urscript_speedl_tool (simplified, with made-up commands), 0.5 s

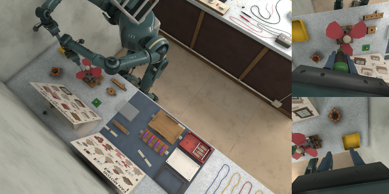R -604 1126 931, 0 100 -1, -76 0 65, 56. L -457 1172 769, 0 100 0, 49 0 -87, 29. Base. Camera 1422, 0 92 40, 100 0 0

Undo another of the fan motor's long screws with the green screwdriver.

right: speedl(in_tool([0.000, 0.000, 0.000, 0.00, 0.00, 0.00]), a=5)
right: rq_move(126)
left: speedl(in_tool([-0.004, -0.004, 0.000, 0.00, 0.00, -2.21]), a=5)
left: rq_move(253)
set_base([0.000, 0.000, 0.000])
